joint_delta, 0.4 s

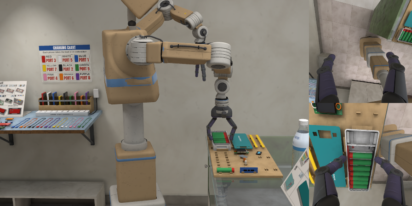R joints 88 19 -112 92 -68 -3 -3, 380 -180 49, -1 0 -100, -97 23 1, 72, tips 0 -45 146, 0 44 147. L joints 131 21 -126 103 -63 32 -103, 396 219 267, 0 0 -100, 0 -100 0, 126, tips 0 75 146, 0 -74 147. Torso joints 741. Base. Camera -163 -1765 580, 15 97 -22, 99 -16 -3

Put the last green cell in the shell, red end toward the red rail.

R514514507523488505507499t500500500i500499500 B500500500
